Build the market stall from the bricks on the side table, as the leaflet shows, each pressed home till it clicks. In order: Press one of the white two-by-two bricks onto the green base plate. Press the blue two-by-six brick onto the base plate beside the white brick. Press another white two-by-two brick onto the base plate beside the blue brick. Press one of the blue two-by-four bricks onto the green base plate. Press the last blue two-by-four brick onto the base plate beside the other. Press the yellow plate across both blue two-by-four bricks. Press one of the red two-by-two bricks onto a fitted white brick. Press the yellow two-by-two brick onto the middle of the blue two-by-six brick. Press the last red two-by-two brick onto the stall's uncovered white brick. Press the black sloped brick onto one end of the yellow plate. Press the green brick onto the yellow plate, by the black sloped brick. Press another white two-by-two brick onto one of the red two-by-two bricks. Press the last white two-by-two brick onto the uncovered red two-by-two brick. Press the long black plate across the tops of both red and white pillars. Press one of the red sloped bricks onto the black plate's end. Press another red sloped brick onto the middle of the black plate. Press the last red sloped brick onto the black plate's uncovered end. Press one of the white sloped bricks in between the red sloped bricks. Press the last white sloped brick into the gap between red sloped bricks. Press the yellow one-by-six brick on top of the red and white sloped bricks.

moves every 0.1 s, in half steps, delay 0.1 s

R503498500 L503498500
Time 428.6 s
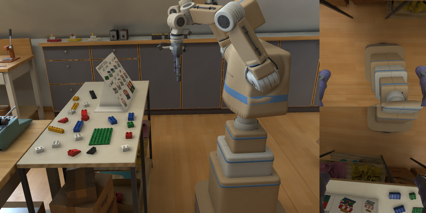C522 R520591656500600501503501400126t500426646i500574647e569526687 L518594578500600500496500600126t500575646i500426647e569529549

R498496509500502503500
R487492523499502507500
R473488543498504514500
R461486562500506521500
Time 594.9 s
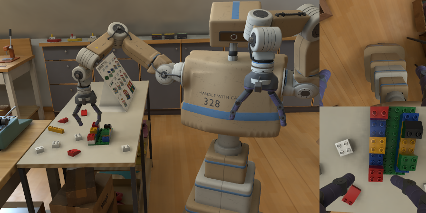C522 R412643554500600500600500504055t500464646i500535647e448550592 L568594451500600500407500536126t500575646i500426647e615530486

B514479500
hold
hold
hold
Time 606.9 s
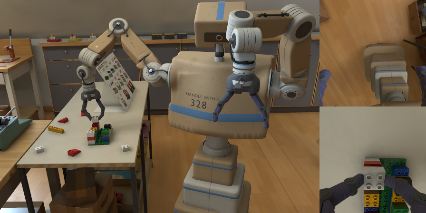C522 R416648582505600500600495504025t500481645i500523646e452547609 L557594448500600500407500536126t500575646i500426647e604529483

R501504501
R501510501497500500500
R501510501
R501506501
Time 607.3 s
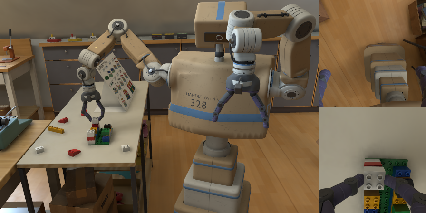C522 R416650582505600499600495504025t500481645i500523646e451548609 L557594448500600500407500536126t500575646i500426647e604529483

R501506501
R504512501
R504514501
R504514501
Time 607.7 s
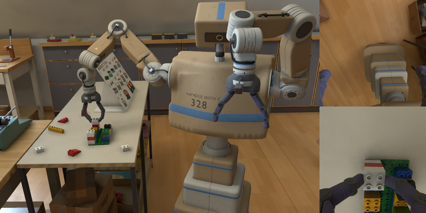C522 R416651582505600499600495504025t500481645i500522646e450549610 L558594448500600500407500536126t500575646i500426647e604529483

R504512501
R504510501
R503504500
R501498501
R501498501
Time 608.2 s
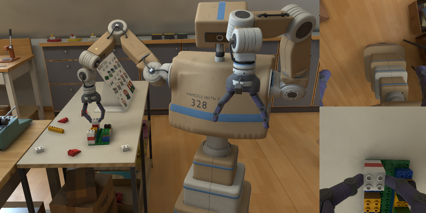C522 R416651582505600499600495504025t500481645i500522645e450550610 L558594448500600500407500536126t500575646i500426647e604529483

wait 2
Rt500512496i500482494
R501496501t500501500i500499500
Rt500498500i500502500
R503492500t500496500i500503500
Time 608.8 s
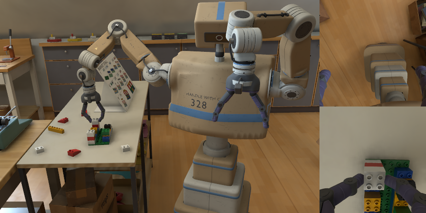C522 R415651582505600499600495504028t500480646i500524646e450549610 L557594448500600500407500536126t500575646i500426647e604529483

R502476491501498501500t500490500i500507500
R493462483500494503500t500490500i500507500
R448458486499490504500t500493500i500503500
R401462494500486506500t500498500
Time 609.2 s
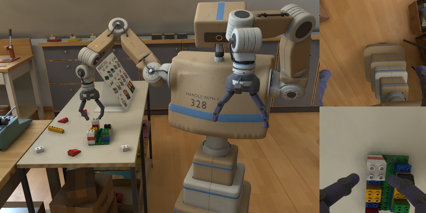C522 R413646580504600500600496507044t500470646i500531646e451547608 L558594448500600500407500536126t500575646i500426647e604529483

R387478500500484506500
R401492502500486506500
R429496504
R462496503500496503500
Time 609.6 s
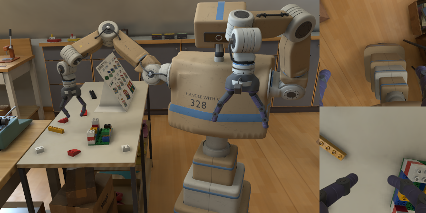C522 R391642580501600500599499517045t500469646i500531646e442549597 L557594448500600500407500536126t500575646i500426647e604529483

R485496502500496503500
hold
hold
hold
B499499500
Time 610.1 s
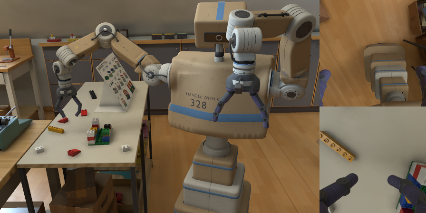C522 R387642580500600500598499519045t500469646i500531646e439550594 L557594448500600500407500536126t500575646i500426647e604529483

B494497500
B488494500
B481490500
B474487500
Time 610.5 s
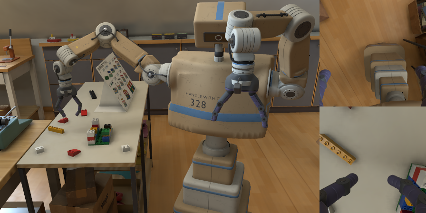C522 R387642583500600500598500519045t500469646i500531646e439550597 L557594451500600500407500536126t500575646i500426647e604529486

B468485500
B463482500
B458479501
B453476501
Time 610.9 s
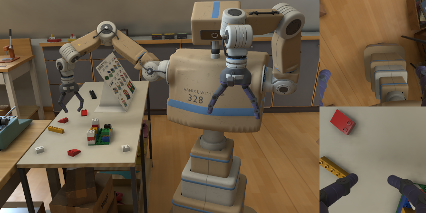C522 R385642598500600500598500519045t500469646i500531646e437550612 L556594466500600500407500536126t500575646i500426647e603529501

B449475500
B444473500
B442472501
B441471501
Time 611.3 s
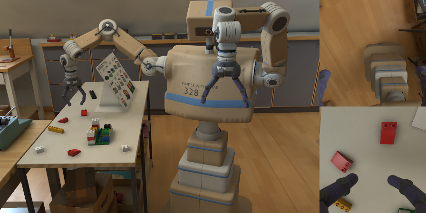C522 R383642622500600500598500519045t500469646i500531646e435550636 L554594491500600500407500536126t500575646i500426647e600529526

B439469500
B438469500
B439470500
B441471500
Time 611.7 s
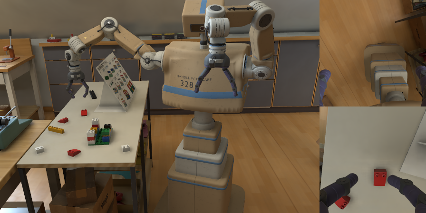C522 R380642651500600500598500519045t500469646i500531646e432550665 L551594520500600500407500536126t500575646i500426647e597529555

B441471501
B444473501
B447474500
B450475500
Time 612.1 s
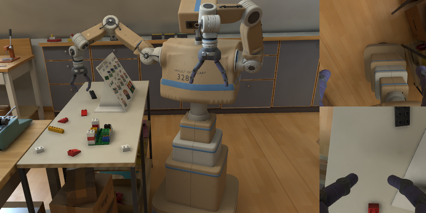C522 R377642679500600500598500519045t500469646i500531646e429550693 L549594548500600500407500536126t500575646i500426647e595529583

B455477501
B460480501
B465483500
B471486500
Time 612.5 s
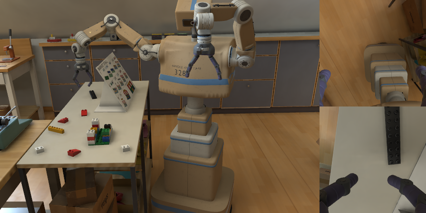C522 R375643701500600500598500519045t500469646i500531646e427550715 L546594571500600500406500535126t500575646i500426647e593529605

B477489500
B484492500
B490495500
hold
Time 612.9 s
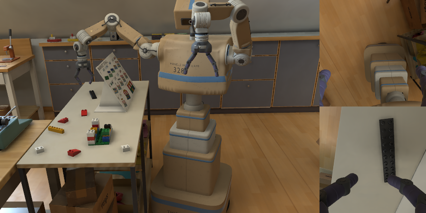C522 R374642712500600500598500519045t500469646i500531646e426550727 L546594582500600500406500535126t500575646i500426647e592529617

hold
hold
Rt500496501i500504501
Rt500484504i500516504
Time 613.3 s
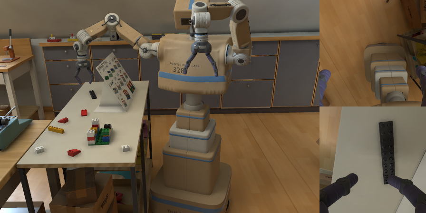C522 R374642713500600500598500519045t500469646i500531646e426550728 L545594582500600500406500535126t500575646i500426647e592529618

Rt500470503i500531503
Rt500465499i500536499
Ri500528496
Rt500485497
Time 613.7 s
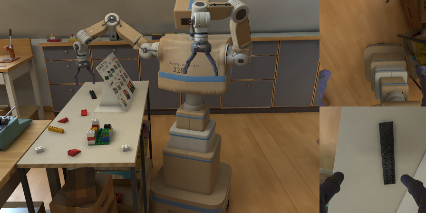C522 R374642713500600500598500519102t500440649i500559650e426550728 L545594583500600500406500535126t500575646i500426647e592529618

Rt500492498
hold
Rt500499500i500501500
Rt500503500i500497500
